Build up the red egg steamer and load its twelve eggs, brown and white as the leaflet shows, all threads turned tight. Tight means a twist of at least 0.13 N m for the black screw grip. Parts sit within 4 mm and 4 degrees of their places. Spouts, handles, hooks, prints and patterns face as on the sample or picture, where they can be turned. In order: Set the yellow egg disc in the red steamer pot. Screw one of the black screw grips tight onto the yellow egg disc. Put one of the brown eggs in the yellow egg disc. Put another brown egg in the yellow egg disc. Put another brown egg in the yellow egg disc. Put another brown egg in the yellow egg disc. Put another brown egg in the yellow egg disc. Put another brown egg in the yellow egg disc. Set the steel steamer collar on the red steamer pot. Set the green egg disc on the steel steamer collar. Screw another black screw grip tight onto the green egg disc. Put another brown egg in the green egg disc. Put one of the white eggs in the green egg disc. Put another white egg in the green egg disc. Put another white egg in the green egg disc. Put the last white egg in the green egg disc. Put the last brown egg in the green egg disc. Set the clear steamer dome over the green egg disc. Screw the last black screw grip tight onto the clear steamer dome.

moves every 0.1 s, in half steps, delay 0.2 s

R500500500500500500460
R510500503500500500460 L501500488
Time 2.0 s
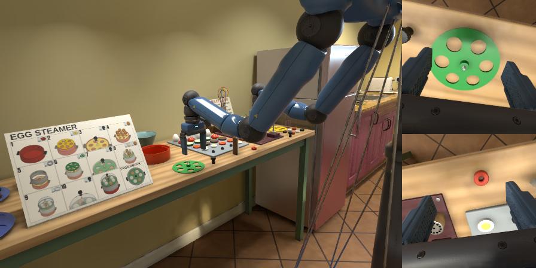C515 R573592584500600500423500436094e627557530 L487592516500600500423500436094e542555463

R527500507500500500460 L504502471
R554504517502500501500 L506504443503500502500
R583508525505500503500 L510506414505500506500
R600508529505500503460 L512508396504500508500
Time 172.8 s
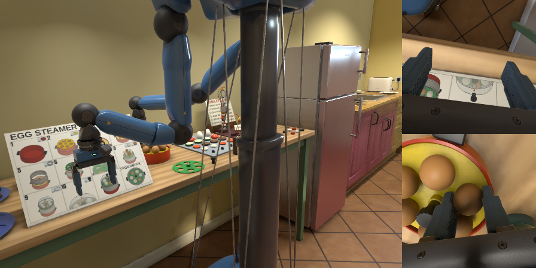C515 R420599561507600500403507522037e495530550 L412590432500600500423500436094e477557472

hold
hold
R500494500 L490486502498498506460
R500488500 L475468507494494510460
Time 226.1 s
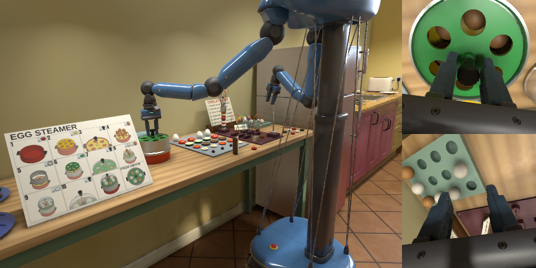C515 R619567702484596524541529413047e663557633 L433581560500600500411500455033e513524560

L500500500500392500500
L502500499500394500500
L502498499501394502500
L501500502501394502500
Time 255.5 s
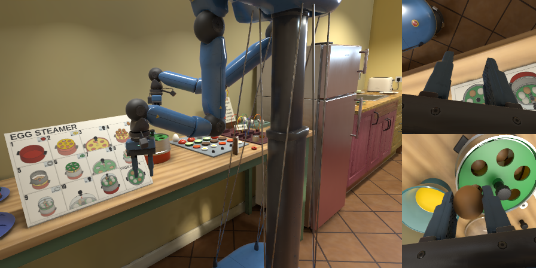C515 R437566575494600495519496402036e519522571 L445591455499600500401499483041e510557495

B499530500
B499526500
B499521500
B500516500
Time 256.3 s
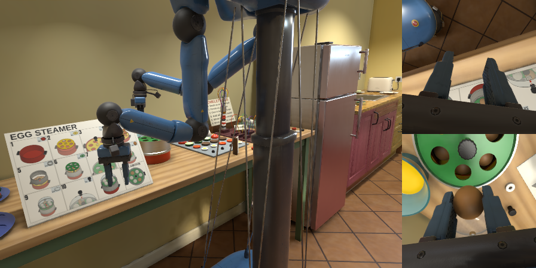C515 R420566560494600495519496402036e502522556 L427591439499600500401499483041e492557480

hold
hold
hold
hold
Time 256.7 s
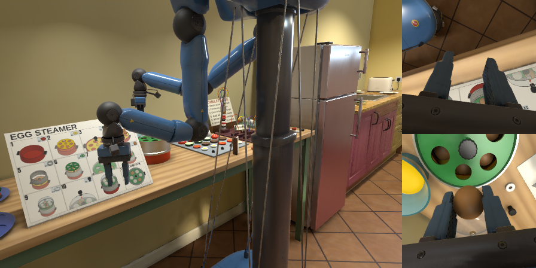C515 R420566560494600495519496402036e501522556 L427591439499600500401499483041e492557480

R504512505
R509526511
R508546509501502502500
R504562505
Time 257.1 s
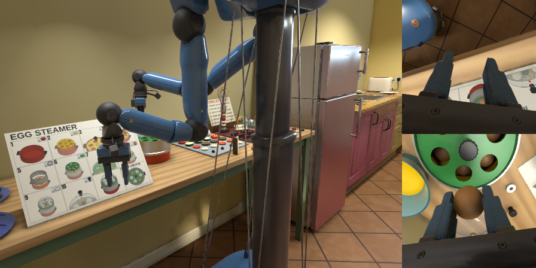C515 R420568560494600495519496402036e502522556 L427591439499600500401499483041e492557480

R503562500
R500550500
R499538498
R500524500498500501510
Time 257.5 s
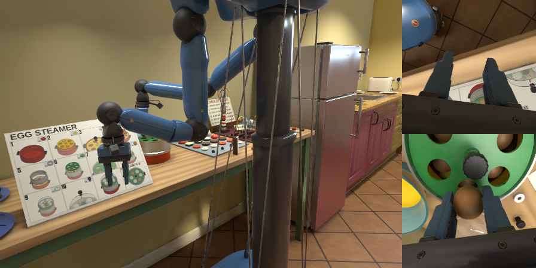C515 R421580561494600495518497402036e504525556 L427591439499600500401499483041e492557480

R500510500498500501506
hold
hold
hold
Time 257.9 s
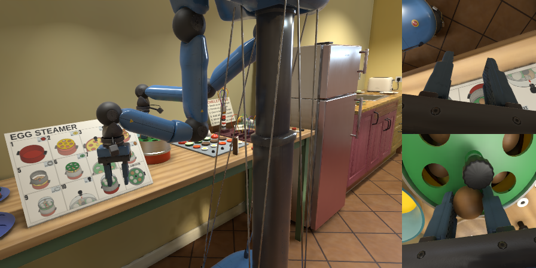C515 R421585561493600495518496402036e504525556 L427591439499600500401499483041e492557480

R500500500
hold
hold
R501492502
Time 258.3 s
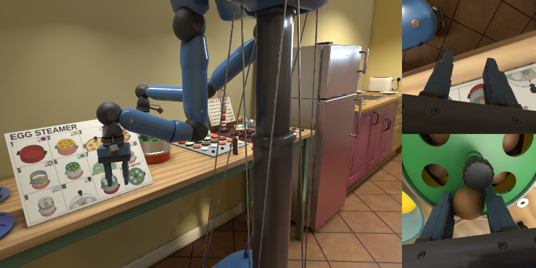C515 R421585561493600495518496402042e504525556 L427591439499600500401499483041e492557480

R501482502
R501472502
R503460500
R515436505
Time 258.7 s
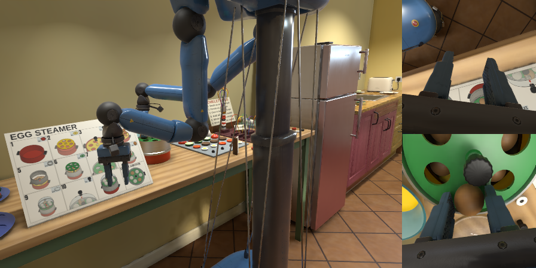C515 R421582561493600495518496402042e505525556 L427591439499600500401499483041e492557480

R535422512502504499504
R562434523502510499500
R584456533500516500500
R592476536502516511500
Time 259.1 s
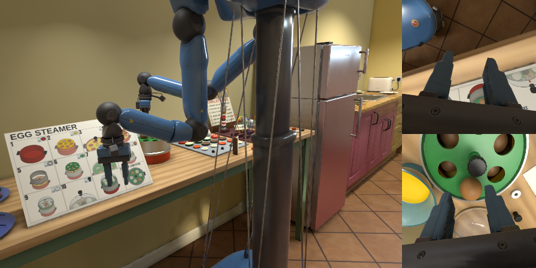C515 R426568563493600496516497401042e507528556 L427591439499600500401499483041e492557480

R595486537504516523500
R597490535505516524500
R598490537504516523500
R599490541504516517500
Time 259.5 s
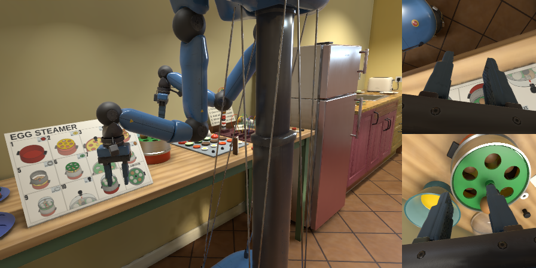C515 R447563571481598499504500400046e524542558 L427591439499600500401499483041e492557480

R599490544505516515500
R597490548505518512500
R595490552506518510500
R594490559507518508500
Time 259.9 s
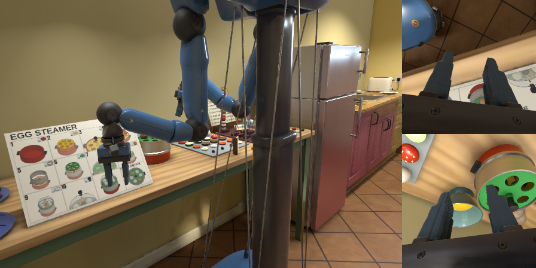C515 R466560579468595504493502400046e546552557 L427591439499600500401499483041e492557480

R592490563507518505500
R592490563510518502500
R593488565510518502500
R590488567510520499500
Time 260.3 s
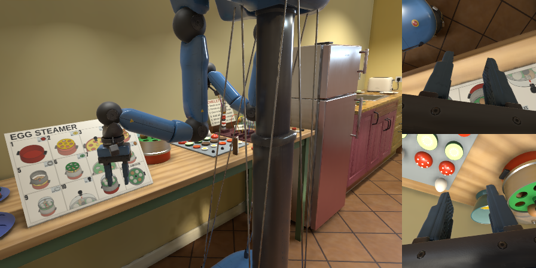C515 R487558592463592513479506402046e561556555 L427591439499600500401499483041e492557480

R588488572511520498500
R587488576510520496500
R582488580510520496500
R577488586510520496500
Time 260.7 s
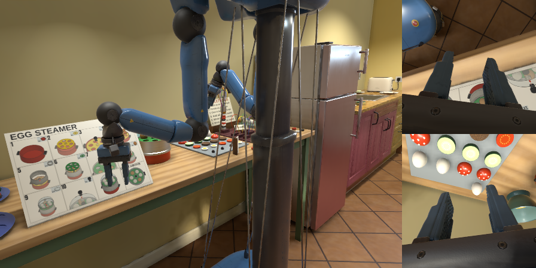C515 R509555609466590527464514408046e570557552 L427591439499600500401499483041e492557480

R574488589510522494500
R573488590509522492500
R573488590508520493500
R571488592505520493500
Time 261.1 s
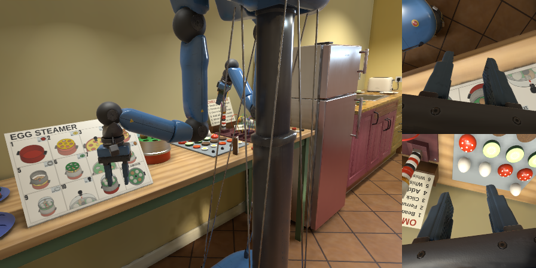C515 R526552627474589537451521415046e569557555 L427591439499600500401499483041e492557480

R569488591503520495500
R564488595503520495500
R558488598500518494500
R555488600496518495500
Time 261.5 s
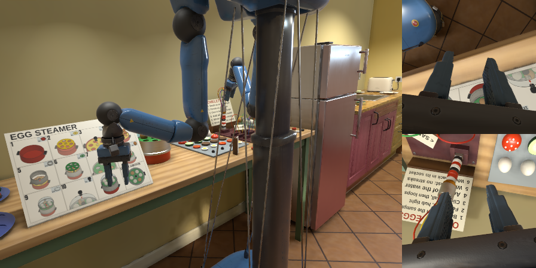C515 R541549647483589543440525424046e567555566 L427591439499600500401499483041e492557480

R552488600493518495500
R551492599489518496500
R548500598485518497500
R544518594476518497500
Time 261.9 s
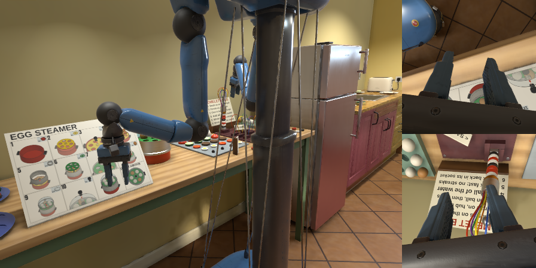C515 R553547669491591541431524432046e567549585 L427591439499600500401499483041e492557480

R538538586468516496500
R528552566462514496500
R518560545459512496500
R512568532463508497500
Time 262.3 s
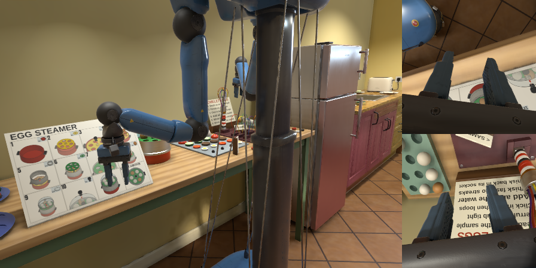C515 R561551686497597525424514436046e569538605 L427591439499600500401499483041e492557480

R509584519480504499500
R505600509494502500500
R501606502
R500600500
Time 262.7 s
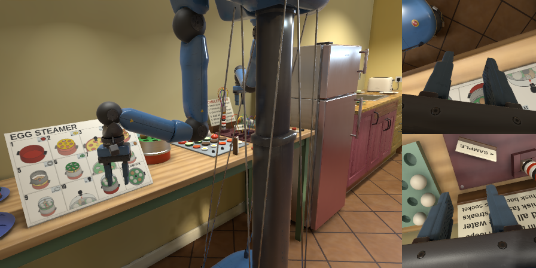C515 R565570694500600499420499440046e569527616 L427591439499600500401499483041e492557480

R500576500
R498548501
R498522501
hold
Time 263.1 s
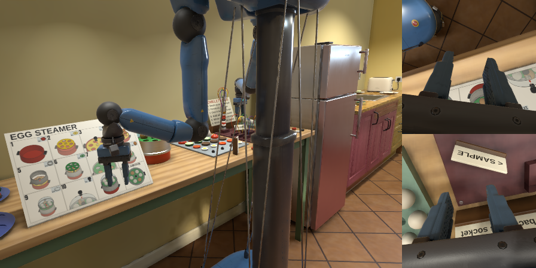C515 R565588694500600499420499440046e569529615 L427591439499600500401499483041e492557480

hold
hold
B500496500
B501485500
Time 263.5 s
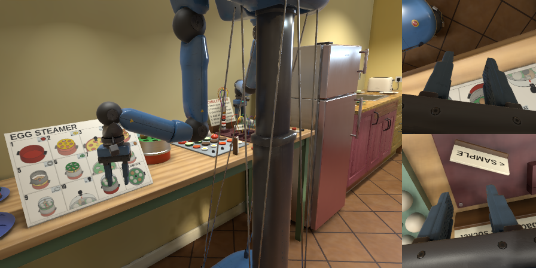C515 R564591694500600500420500440046e569529615 L427591439499600500401499483041e492557480

B503472500
B504461501
B504455501
B504453500
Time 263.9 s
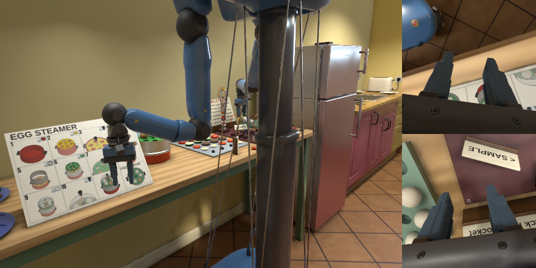C515 R568590697500600500420500440046e574529619 L430592442500600501401500483041e496557484

B504456500
B504463500
B503474500
B501488500
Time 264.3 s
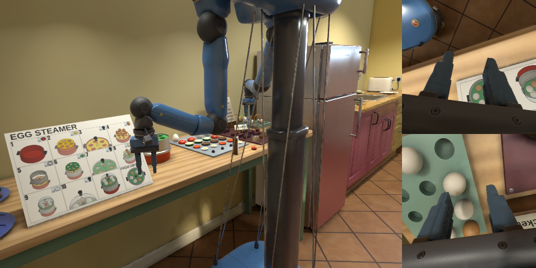C515 R585592716499600499420499440046e588529634 L448590461499600500402499483041e510557499

hold
hold
hold
hold
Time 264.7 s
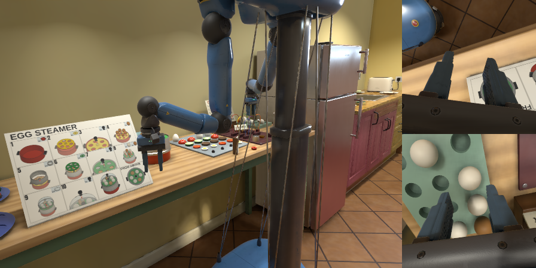C515 R589591719499600499420499440046e593529639 L452591464499600500402499483041e516557504

hold
B500500500
R501506502 L501504502
R497516497e500518500 L497518497e500518500
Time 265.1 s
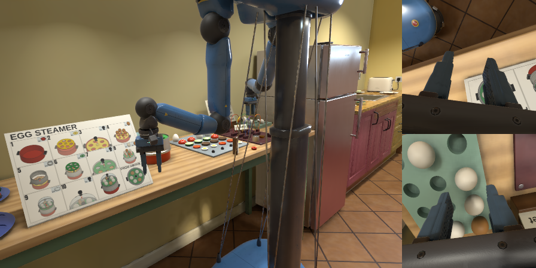C515 R588591718500600500420500440046e593529639 L451591463499600500402499483041e515557504

R497524497e500532500 L497530497e500532500
R499524498e500530500 L499526498e500530500
R501512502e500514500 L500512500e500516500
hold
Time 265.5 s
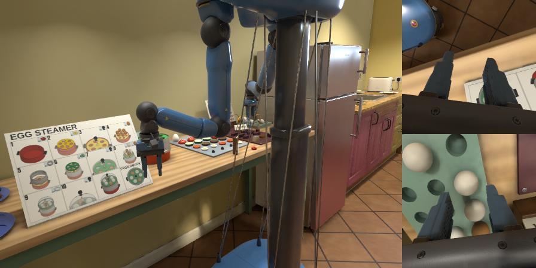C515 R587595718500600500420500440046e593532639 L451596463499600500402499483041e515561504

hold
hold
hold
R503510497500506500500
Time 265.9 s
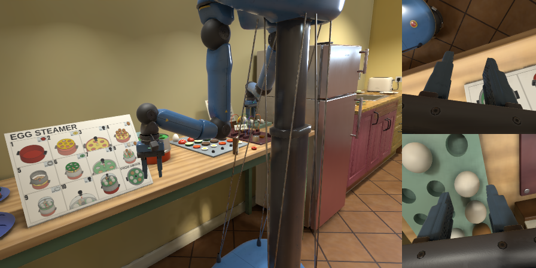C515 R588596718500600500420499440046e593534639 L451596463499600500402499483041e515562504

R509524495500510500500
R507540496500508500500
R504548499
R502540499
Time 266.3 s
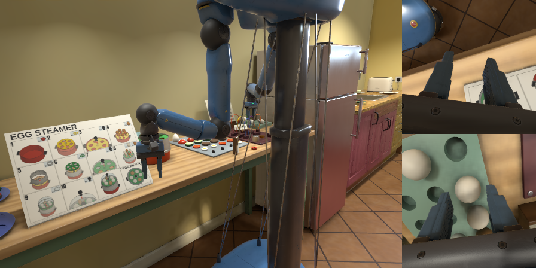C515 R589600718500600500418500443046e593535638 L450597463499600500402499483041e515562504

R500526500 L500500500
R499512498
R499502498
R500500500500500500487
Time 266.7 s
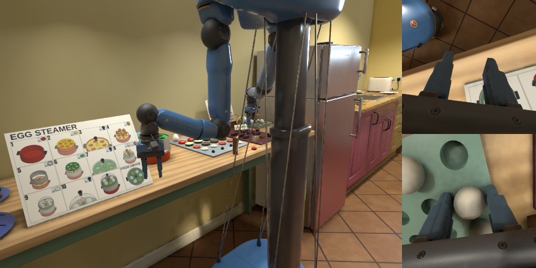C515 R589608718500600500417499444046e593533639 L451597463499600500402499483041e515562504

R500500500
hold
hold
hold
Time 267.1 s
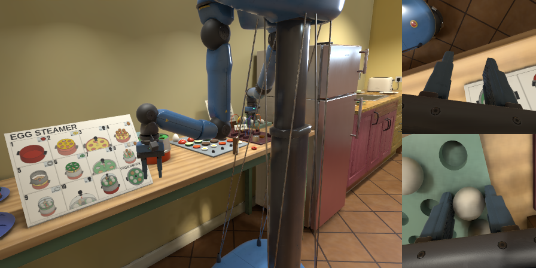C515 R589608717500600500417500444037e593533639 L451597463499600500402499483041e515562504

hold
R500482500
R499462498
R494436487500504500500
R485416468500506500500
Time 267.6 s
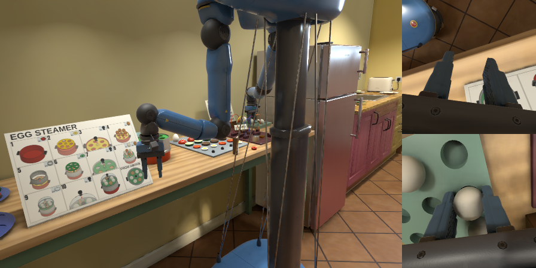C515 R589605717500600500417500444036e593534639 L451597463499600500402499483041e515562504

R473420444500508500500
R463432426500508500500
R459442416503508500500
R458448415510508502500
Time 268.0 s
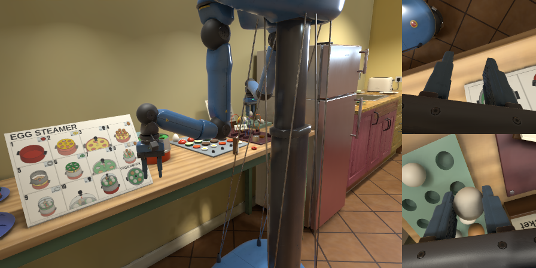C515 R584589709500600500414500448036e592541631 L451597463499600500402499483041e515562504

R457452416520508504500
R459452416528506508500
R458452415529506512500
R455456414525508513500
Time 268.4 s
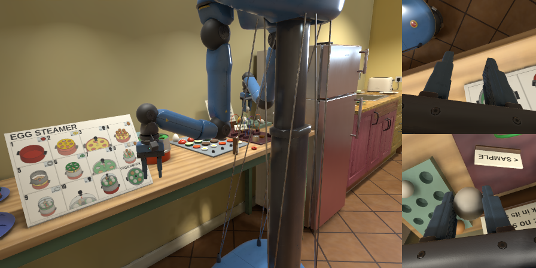C515 R576578692498600510412503453036e589552614 L451597463499600500402499483041e515562504

R450464414519508513500
R441472413512506514500
R434484414505504515500
R430494413499504514500
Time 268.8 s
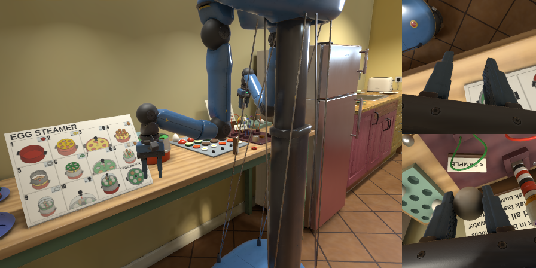C515 R566569673491595529409504459036e590560594 L451597463499600500402499483041e515562504

R427498412495506515500
R426500414492506515500
R426500414492504515500
R424500415489504515500
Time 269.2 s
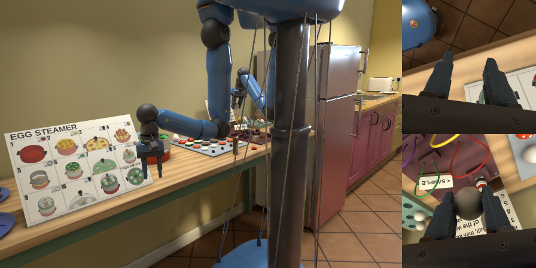C515 R549566651481593531407493463036e592562581 L451597463499600500402499483041e515562504

R421500418488504513500
R416500421486504512500
R412500425485504510500
R409500431485504510500
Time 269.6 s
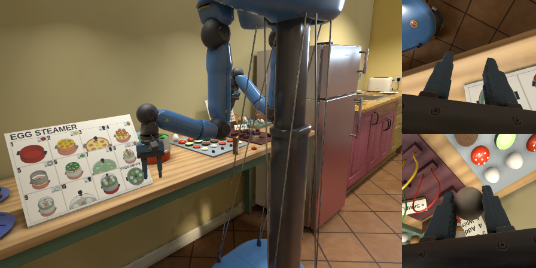C515 R535566635474593525407483467036e593562576 L451597463499600500402499483041e515562504

R406502433484504509500
R405500436484504506500
R404500438485504505500
R404500438486504502500
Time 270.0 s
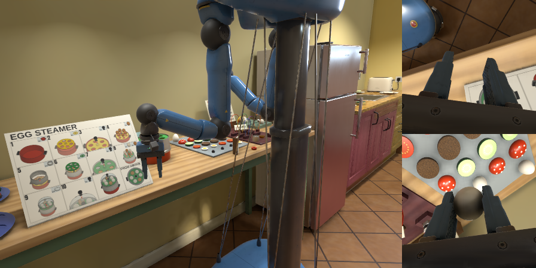C515 R515566619468594516408474473036e587562578 L451597463499600500402499483041e515562504

R402500439486506499500
R402498445486506496500
R399498450488506492500
R398498456490506488500
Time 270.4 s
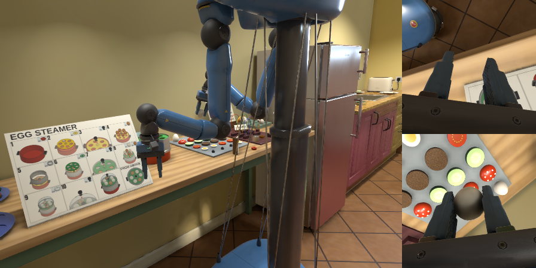C515 R492566604469595507406471480036e573559581 L451597463499600500402499483041e515562504

R398500458490506485500
R401500461490506482500
R407500466492506475500
R416498470494506471500
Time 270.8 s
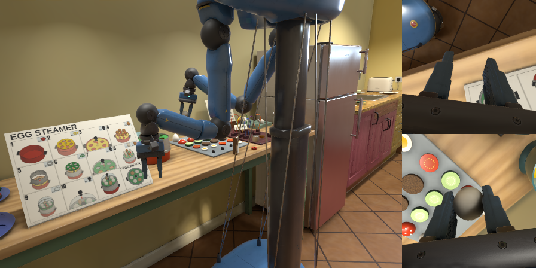C515 R470566595480598500403480487036e552551582 L451597463499600500402499483041e515562504

R417496468495506476500
R409496465498506489500
R417498468499506498500
R441498477498504501500
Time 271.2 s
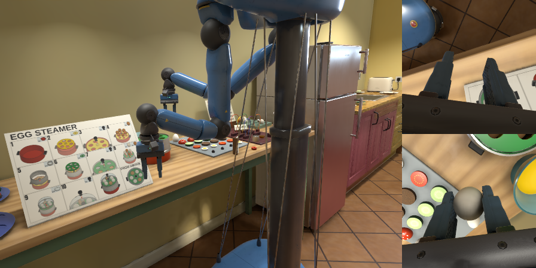C515 R453566589498600497400498492036e530533581 L450597463499600500402499483041e515562504

R467498486
R488498495
hold
hold
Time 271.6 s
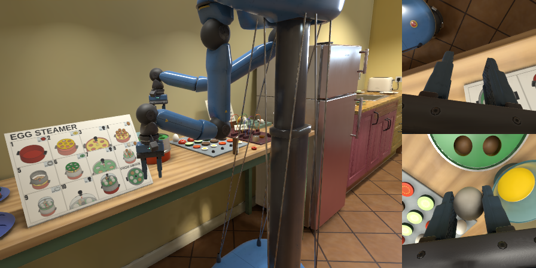C515 R440566583499600496400499495036e519519579 L450597463499600500402499483041e515562504

hold
hold
R499500498
R497500500
hold
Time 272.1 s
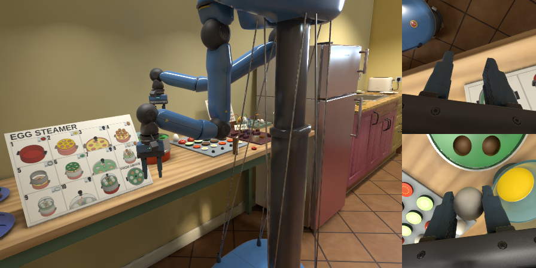C515 R440566584499600496400498495036e519519579 L451597463499600500402499483041e515562504

R500498500
hold
hold
B499503500
B498511500
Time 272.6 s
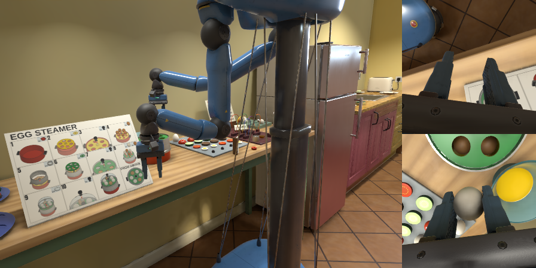C515 R439566583499600496400498495036e519519579 L451597463499600500402499483041e515562504

B496522500
B495530500
B494532500
B494530501
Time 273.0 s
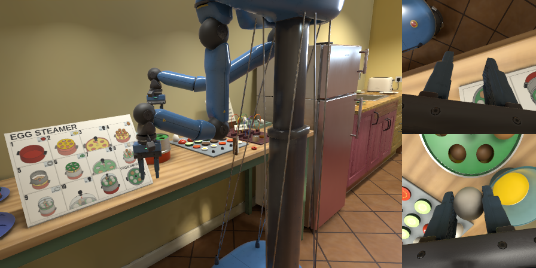C515 R436566580498600495400498495036e516519576 L447596459499600499402499483041e512562500

B496522501
B498510500
hold
hold
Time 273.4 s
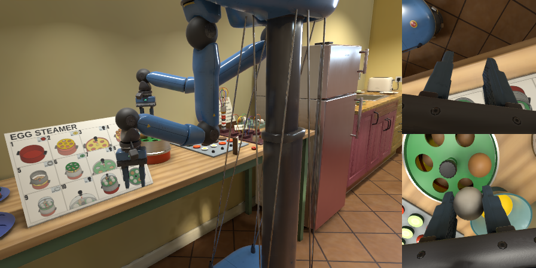C515 R426566568499600496400499494036e507519565 L438597447500600501402500482041e504562490

hold
hold
hold
hold
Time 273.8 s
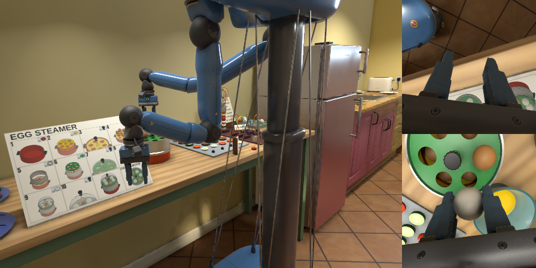C515 R429566570498600496400498495036e508519565 L440596450499600500402499483041e504562490

hold
hold
hold
R505510509
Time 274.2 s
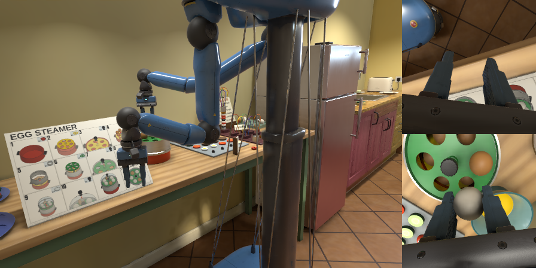C515 R427566568499600496400499494036e507519565 L439597448499600500402500483041e504562489

R505526509
R502548506500502500500
R500564500
R500560500
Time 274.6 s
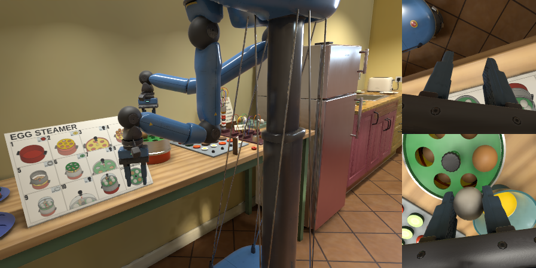C515 R428570571498600496400498495036e508520566 L439597449499600500402499483041e504562490

R501548502
R501534502
R500522500500500500506
R500510500
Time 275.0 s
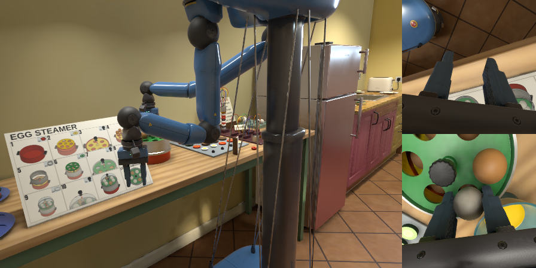C515 R428583571499600496400499495036e509521566 L439597448499600500402499483041e504562489

hold
hold
hold
hold
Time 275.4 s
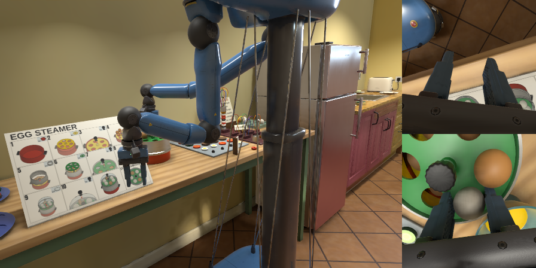C515 R428585571499600496400499495042e508520566 L439597448499600500402499483041e504562489

R500490500
R500478500503500500500
R500460500504500499500
R502450499506500498500
R500456500
